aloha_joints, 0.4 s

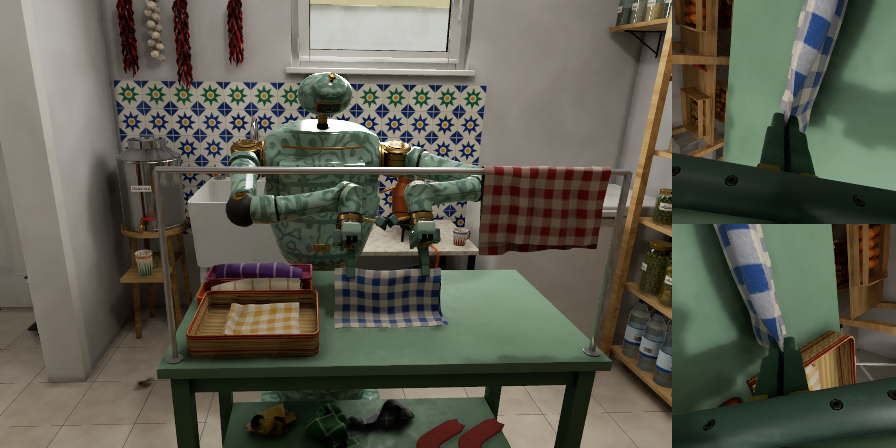R joints 81 1 -82 97 81 -124 40, 504 68 115, 57 0 -82, 82 0 57, 3. L joints 83 63 -82 129 76 -92 7, 499 260 118, 56 1 -83, -83 0 -56, 2. Torso joints 300. Base. Camera 1602 -26 596, -95 5 -30, 4 100 2
[1.447, 1.101, -1.428, 2.250, 1.332, -1.606, 0.122, 0.02, 1.420, 0.019, -1.435, 1.692, 1.418, -2.160, 0.706, 0.02, 0.300, 0.000, 0.000, 0.000]

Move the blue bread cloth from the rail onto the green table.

[1.375, 1.129, -1.462, 2.309, 1.266, -1.590, 0.167, 0.03, 1.368, 0.021, -1.486, 1.741, 1.416, -2.171, 0.779, 0.03, 0.300, 0.000, 0.000, 0.000]
